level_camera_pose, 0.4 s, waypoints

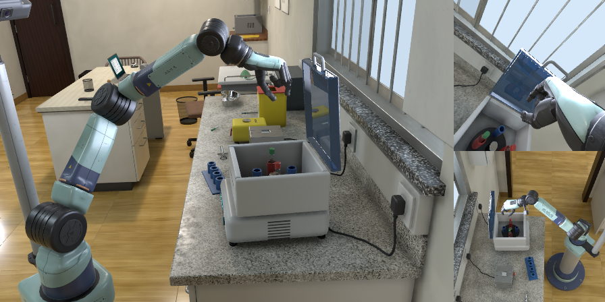R 130 291 1089, 32 95 2, 95 -32 7, 13, tips 15 27 124, 15 66 126, 6 44 74, -10 40 66, -21 39 59. Camera 666, -2 38 92, 100 5 0
R533573522532595502595468507013t500500500i500500500m500500500r500500500l500500500

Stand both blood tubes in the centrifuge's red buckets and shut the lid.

R543543516558581504581442506013m500500499r500500499l500501499
